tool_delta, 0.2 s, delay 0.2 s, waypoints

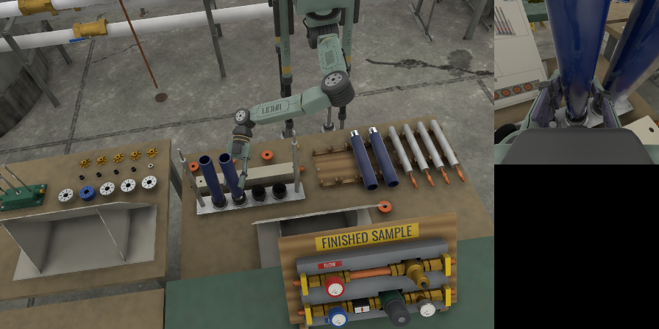R -208 1176 814, -23 41 -88, -97 0 25, 46. Base. Camera 2007, -11 79 60, 99 13 0

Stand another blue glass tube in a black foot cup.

R495499498500504500490 B500499500
